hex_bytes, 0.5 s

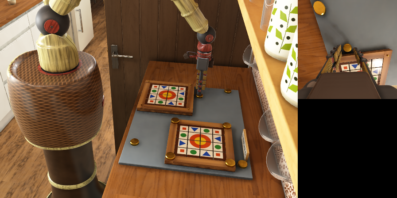R 255 785 1273, 0 100 0, -25 0 -97, 45. Base. Camera 843, 0 55 83, 100 0 0

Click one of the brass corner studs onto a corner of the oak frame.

806804923800800800AAA800800800
